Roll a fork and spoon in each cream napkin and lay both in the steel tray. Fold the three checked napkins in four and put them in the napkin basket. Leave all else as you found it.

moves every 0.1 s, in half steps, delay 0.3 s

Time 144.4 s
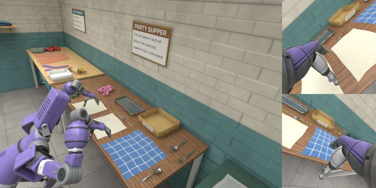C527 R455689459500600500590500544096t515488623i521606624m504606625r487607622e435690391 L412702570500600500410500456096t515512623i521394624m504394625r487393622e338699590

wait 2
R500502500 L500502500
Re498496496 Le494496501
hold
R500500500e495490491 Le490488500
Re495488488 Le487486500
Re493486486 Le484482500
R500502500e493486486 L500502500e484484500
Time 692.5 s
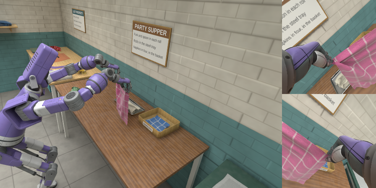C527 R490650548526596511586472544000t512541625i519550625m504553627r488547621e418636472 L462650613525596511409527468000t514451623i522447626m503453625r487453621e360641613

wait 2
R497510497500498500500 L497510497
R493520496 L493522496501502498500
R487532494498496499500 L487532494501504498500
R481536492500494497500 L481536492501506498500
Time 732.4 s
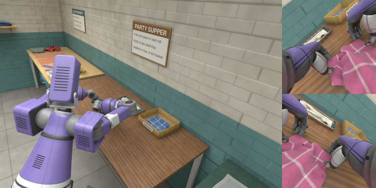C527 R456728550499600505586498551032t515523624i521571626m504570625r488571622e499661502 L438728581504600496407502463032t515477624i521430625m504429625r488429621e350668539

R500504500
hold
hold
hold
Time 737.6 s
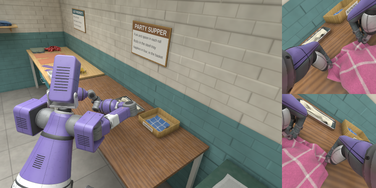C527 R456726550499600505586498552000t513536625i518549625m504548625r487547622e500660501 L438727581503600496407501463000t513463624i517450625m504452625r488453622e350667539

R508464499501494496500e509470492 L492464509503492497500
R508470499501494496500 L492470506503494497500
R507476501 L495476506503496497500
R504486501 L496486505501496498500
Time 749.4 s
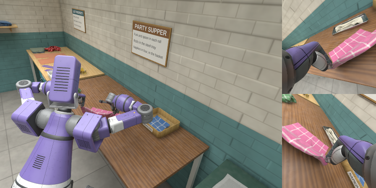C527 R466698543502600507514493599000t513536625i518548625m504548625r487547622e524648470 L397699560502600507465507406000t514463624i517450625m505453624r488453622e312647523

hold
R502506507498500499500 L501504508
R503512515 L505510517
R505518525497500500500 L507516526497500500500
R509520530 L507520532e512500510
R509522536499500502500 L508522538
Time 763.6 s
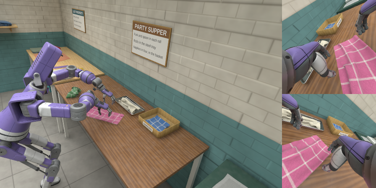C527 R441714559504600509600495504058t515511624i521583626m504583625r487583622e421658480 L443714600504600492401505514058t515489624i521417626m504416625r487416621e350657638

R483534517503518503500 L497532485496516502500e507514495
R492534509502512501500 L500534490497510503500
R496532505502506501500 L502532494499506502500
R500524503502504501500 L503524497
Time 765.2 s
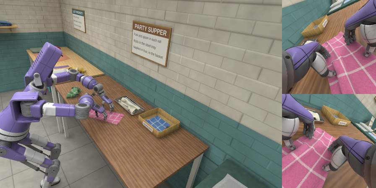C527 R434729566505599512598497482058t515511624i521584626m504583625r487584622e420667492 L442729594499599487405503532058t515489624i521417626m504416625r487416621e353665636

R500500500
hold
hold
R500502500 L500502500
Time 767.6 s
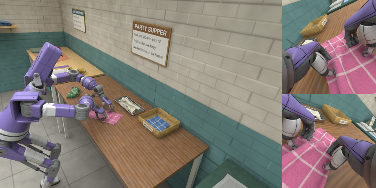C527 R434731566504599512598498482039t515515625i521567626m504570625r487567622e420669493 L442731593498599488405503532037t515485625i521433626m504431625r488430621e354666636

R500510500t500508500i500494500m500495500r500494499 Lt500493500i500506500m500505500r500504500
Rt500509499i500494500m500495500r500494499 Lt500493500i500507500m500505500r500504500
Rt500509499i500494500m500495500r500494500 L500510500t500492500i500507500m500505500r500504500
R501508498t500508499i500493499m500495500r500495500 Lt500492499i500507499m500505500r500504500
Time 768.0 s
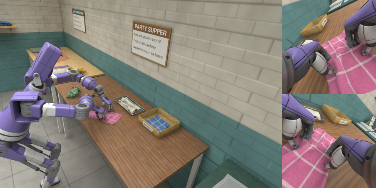C527 R434731567504599512598498482027t515520625i521559626m504564625r487560622e420669493 L442731593499599488405503532026t515480625i521441626m504438625r488436621e354666636

Rt500507500i500493499m500496500r500495500 Lt500492500i500507499m500505500r500504500
R500510500t500506500i500494499m500496500r500495500 L499508502t500492500i500506499m500505500r500504500
Rt500507500i500495499m500496501r500495500 L499508502t500493500m500505500r500504500
Rt500508499m500496500r500495500 Lt500492499m500505500r500504500
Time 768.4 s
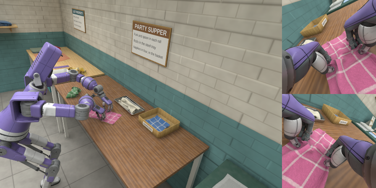C527 R434731566504599512598498482012t515528625i521552626m504557625r487553622e420669493 L442731593499599488405503532011t515473625i521449626m504444625r488441621e354666636

R501510498t500502499m500495500 L502510501t499492499m500505500r500504500
Rm500495500 Lt499492499m500505500r500505500
L499510502t500492498i500503499m500501500r500507500
R498508499t500507499m500501500 Lt501483495i499508497m500503498
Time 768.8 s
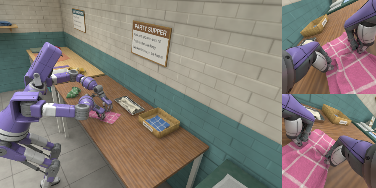C527 R434731567505599512598498482005t515531625i521549625m504553625r487547622e420669493 L442731593499599487405503532001t515468625i521453625m504451625r487446621e354666636

Rt501516496i499494498m500499499 Lt502475491i498512495m500505497
R500510500t501523493i499490496m500497498 Lt502474490i498513494
R500510500t501524492i499487495m500495498
hold
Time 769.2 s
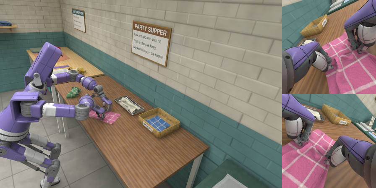C527 R434731566505599511598497482003t516532624i521548625m504551625r487546622e420669493 L442731593499599487405503532000t516466625i522452625m504452625r487452621e353666636

Rt501523492i498487494m501494498 Lt503476491
hold
Ri498485494
hold
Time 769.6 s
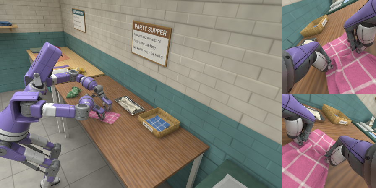C527 R434731567505599512598497482000t517535624i522549625m504550624r487546622e420669493 L442731593499599487405503532000t514465625i518451625m503453625r487453621e353666636

hold
Rt502523491
L500512503
L500510503
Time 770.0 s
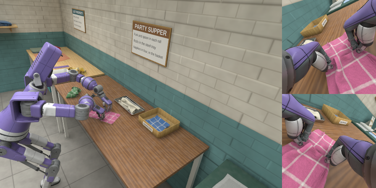C527 R434731567505599512598497482000t515534625i518549625m505549624r487546622e420669493 L442731593499599487405503532000t514465625i518451625m503453625r487453621e353666636

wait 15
R498504499 L500504503
R498498499 L500496503
R501486498 L500486503
R501476498 L499474502
R500468500 L499468502
R500464500 L502464501
R501464498 L500464500
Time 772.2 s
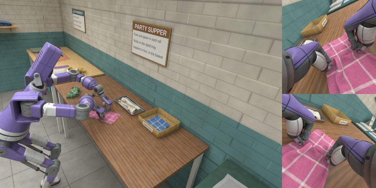C527 R434729567504599511598498482000t515534625i518549625m505549624r487546622e420668493 L442729593499599487405503532000t514465625i518451625m503453625r487453621e353665637

R500468497 L500466500
R500470500 L500470500
R500474500e502478501 L500472503
R500480500 L500480503
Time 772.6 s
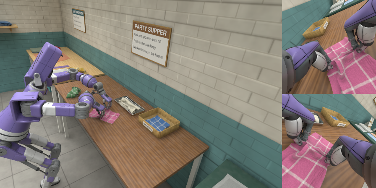C527 R434722566504599511598498482000t515534625i518549625m505549624r487546622e420664492 L441722593499599487405503532000t514465625i518451625m503453625r487453621e352662637

R500484500 L500484500
R498492499 L500492500
Le504490498
R500500500
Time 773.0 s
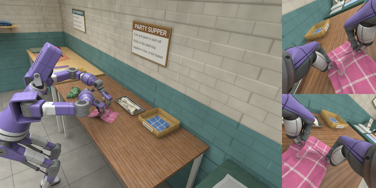C527 R434717567504599511598498482000t515534625i518549625m505549624r487546622e421661492 L441717593499599488405503532000t514465625i518451625m503453625r487453621e352660638

hold
hold
hold
R500492500 L500492500
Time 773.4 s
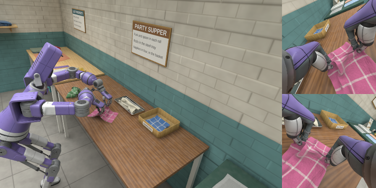C527 R434716567504599511598498482000t515534625i518549625m505549624r487546622e421661492 L441716593499599487405503532000t514465625i518451625m503453625r487453621e352659638

R500480500 L500480500
R500466500 L500466500
R500460500 L500460500
R500454500 L500452500
R500450500 L500450500
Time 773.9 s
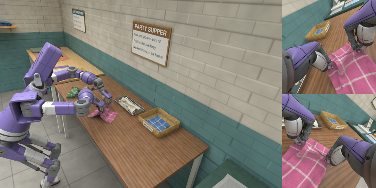C527 R434712567504599511598498482000t515534625i518549625m505549624r487546622e421659492 L441712593499599488405503532000t514465625i518451625m503453625r487453621e352657638

R500448500500498500500e498470499 L498450499500498500500
R501446498e498468496 L498446499500496500500
R500448497500496500500e498468493 L496446499500496500500
R500448497500492500500 L494446498500494500500
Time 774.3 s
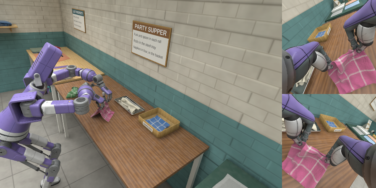C527 R434702567504599511598498482000t515534625i518549625m505549624r487546622e421654491 L441702593499599488405503531000t514465625i518451625m503453625r487453621e351653638

R499452494498488499500 L493454496500490500500
R499458492500486497500 L489460494500486500500
R497468485500482497500 L482468488501482498500
R495472481500478497500 L474472481500478497500e481470505
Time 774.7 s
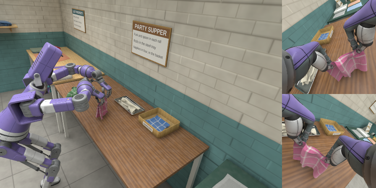C527 R434691566504599511599497488000t515534625i518549625m505549624r487546622e420648489 L440691593500599487404503526000t514465625i518451625m503453625r487453621e350648638

R495478475500478497500 L468476479500476497500
R494482472500476497500 L468482476500476497500
R493490474500476497500 L468490476500476497500
R495494475501476498500 L471494476500476497500
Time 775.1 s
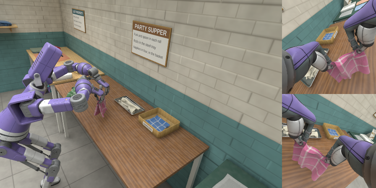C527 R433685562505599512600495502000t515534625i518549625m505549624r487546622e420645482 L435685589503599488401505512000t514465625i518451625m503453625r487453621e346643639

R495498475501476498500 L471498476500476497500
R495498475500476497500e494498451 L470498473501476498500
R495498475500476497500 L472498472501476498500
R496498476501476498500 L472498472501476498500
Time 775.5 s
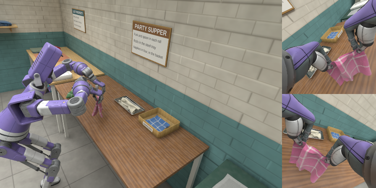C527 R432683557505599513598493520000t515534625i518549625m505549624r487546622e420646471 L429683584508599489400507494000t514465625i518451625m504453625r487453621e344640639

R495502478500478500500 L475502474500480500500
R495500481498482499500 L479500475500482500500
R497500485501486498500 L482500480500486500500
R498500490501490498500 L487500487501490498500
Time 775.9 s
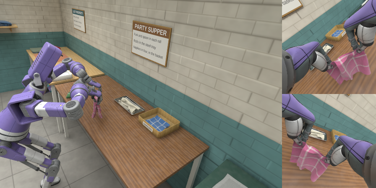C527 R431683552504599514593491536000t515534625i518549625m505549624r487546622e418647462 L423683579511599491403509478000t514465625i518451625m504453625r487453621e346637637

R499500494 L492500494
L498500499500498500500e500492497
hold
hold
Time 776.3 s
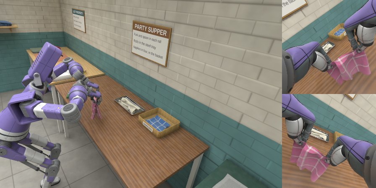C527 R430683550504599515590490543000t515534625i518549625m505549624r487546622e417648457 L421683576513599492405510470000t514465625i518451625m504453625r487453621e348635635

hold
hold
hold
hold
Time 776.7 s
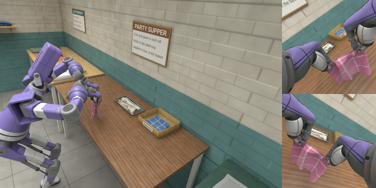C527 R430683550504599515590490543000t515534625i518549625m505549624r487546622e417648457 L421683576513599492405510470000t514465625i518451625m504453625r487453621e348634635

hold
hold
hold
hold
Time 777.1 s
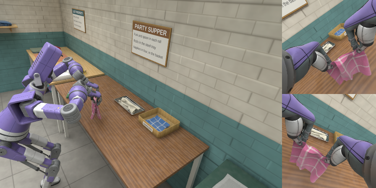C527 R430683550504599514590490543000t515534625i518549625m505549624r487546622e417648457 L421683576512599492405510470000t514465625i518451625m504453625r487453621e348634635

hold
B500499500
B501497501
B503495502
B505492504
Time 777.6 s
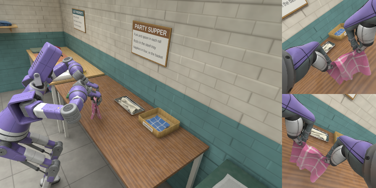C527 R430683550504599514590490543000t515534625i518549625m505549624r487546622e417648457 L421683576512599492405510470000t514465625i518451625m504453625r487453621e348634635

B507489505
B509485506
B511482507
B512480508
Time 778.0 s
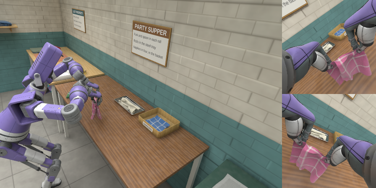C527 R432683549504599514590490543000t515534625i518549625m505549624r487546622e420648456 L422683575513599492405510469000t514465625i518451625m504453625r487453621e350634633

B513477509
B515475510
B516472511
B517470512
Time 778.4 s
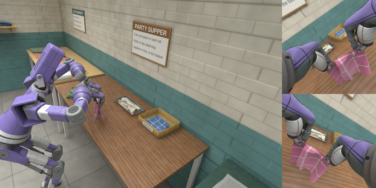C527 R438683546504599515589490545000t515534625i518549625m505549624r487546622e429648453 L428683572513599492406510467000t514465625i518451625m504453625r487453621e355634628

B519468513
R500500500 B521466514
B521465514
B522463515
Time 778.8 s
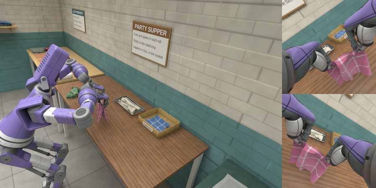C527 R448683542503599515587490548000t515534625i518549625m505549624r487546622e443648448 L437683567513599493407510464000t514465625i518451625m504453625r487453621e362634621

B522463515
B523461516
B523461516
B525459517
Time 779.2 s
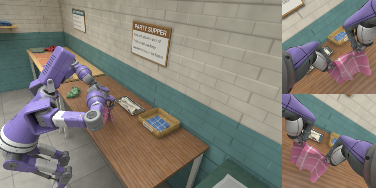C527 R461683537503599515585490552000t515534625i518549625m505549624r487546622e460648443 L449683561513599493409510460000t514465625i518451625m504453625r487453621e372634612

B525459516
B524460516
B524460516
B524460516
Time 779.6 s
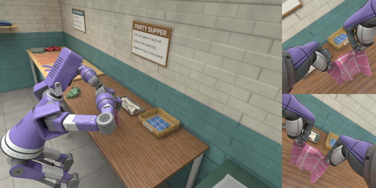C527 R475683532502599515582490556000t515534625i518549625m505549624r487546622e479648438 L462683556514599494411510456000t514465625i518451625m504453625r487453621e383634603

B524459516
B524460516
B523461516
B522463515
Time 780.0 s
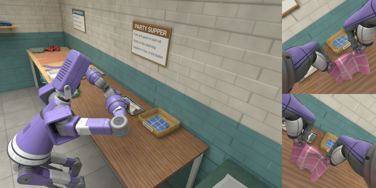C527 R490683528501599515580490560000t515534625i518549625m505549624r487546622e497648434 L475683551514599495413510452000t514465625i518451625m504453625r487453621e394634594

B521465514
B520467514
B519468513
B518470512
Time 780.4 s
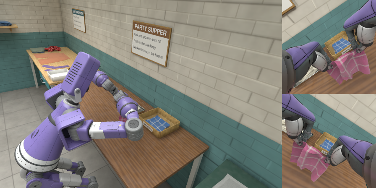C527 R504683524500599515577490563000t515534625i518549625m505549624r487546622e515648431 L488683547514599495415510448000t514465625i518451625m504453625r487453621e405634586

B516472511
B515475510
B513478509
B512481508
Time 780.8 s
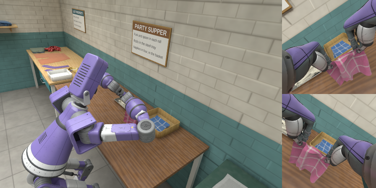C527 R516683522500599515575490566000t515534625i518549625m505549624r487546622e530648429 L499683544514599496417510445000t514465625i518451625m504453625r487453621e414634580

B510483507
B508485506
B506488505
B505491504
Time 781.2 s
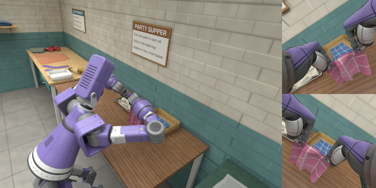C527 R524683521499599515573490568000t515534625i518549625m505549624r487546622e540648429 L507683542514599496419510443000t514465625i518451625m504453625r487453621e420634577

B504495502
hold
hold
hold
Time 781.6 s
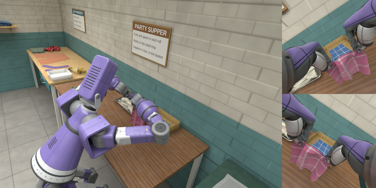C527 R528683520499599515572490569000t515534625i518549625m505549624r487546622e544648428 L510683541514599497419510442000t514465625i518451625m504453625r487453621e423634575

hold
hold
hold
hold
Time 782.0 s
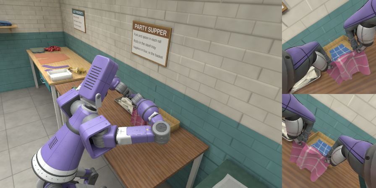C527 R528683520499599515572490569000t515534625i518549625m505549624r487546622e544648428 L511683542514599496419510442000t514465625i518451625m504453625r487453621e423634575

hold
hold
hold
hold
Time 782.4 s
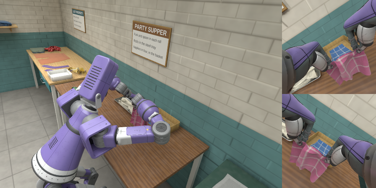C527 R528683520499599515572490569000t515534625i518549625m505549624r487546622e544648428 L511683542514599496419510442000t514465625i518451625m504453625r487453621e423634575

hold
hold
hold
hold
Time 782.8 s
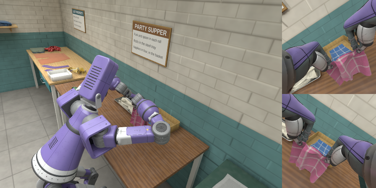C527 R528683520499599515572490569000t515534625i518549625m505549624r487546622e544648428 L511683542514599496419510442000t514465625i518451625m504453625r487453621e423634575

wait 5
R506502505 L506500505
R517502511 L515502513
R524504517499500502500 L524506517499500502500
R531506522 L531508522
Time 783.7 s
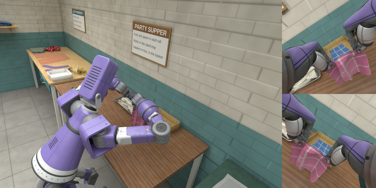C527 R528683520499599515572490569000t515534625i518549625m505549624r487546622e544648428 L511683542514599496419510442000t514465625i518451625m504453625r487453621e423635575

R534510525499500502500 L534510525499500502500
R535512526 L535512526
R535514526499500502500 L537514528499500502500
R535514526 L535514526e518506497
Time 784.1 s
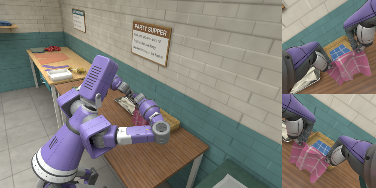C527 R533684524498599514572491569000t515534625i518549625m505549624r487546622e545650430 L516684546513599496419508441000t514465625i518451625m504453625r487453621e426636575

R535516526 L535516526499502502500e518508497
R534518525499500502500 L534516525e518510497
R532520524 L533518527499500502500e518512497
R532518524499502502500 L532520524e522512495
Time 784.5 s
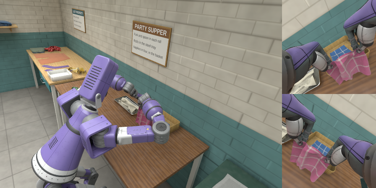C527 R541687530497599513572493569000t515534625i518549625m505549624r487546622e545652434 L524687551512599495419507442000t514465625i518451625m504453625r487453621e431638574

R531524522499500502500 L531524522499500502500e522514495
R531528522497500503500 L531526522497500503500e522516495
R529530521 L528530523e522518495
R529530521499500502500 L528530523499500502500e523516493
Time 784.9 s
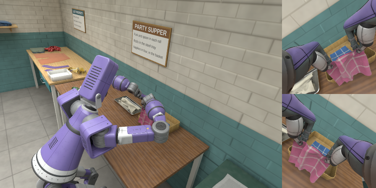C527 R548691535496599512573495569000t515534625i518549625m505549624r487546622e544654438 L531691556511599494419505442000t514465625i518451625m504453625r487453621e435641573

R529532521497500503500 L529534521497500503500
R529532521 L529532521
R529530521e496508517 L529532521499500502500
R526532522499500502500 L528530523
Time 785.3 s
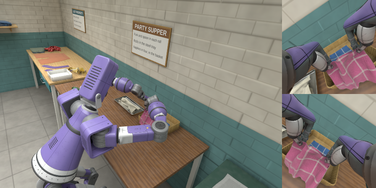C527 R554698539494599510572498569000t515534625i518549625m505549624r487546622e544657442 L537698561508599492418502442000t514465625i518451625m504453625r487453621e441645572

R528532520 L526532522
R528532520 L526532522500498500500
R528532520 L525532520499500502500
R526532522500500500500 L528532520
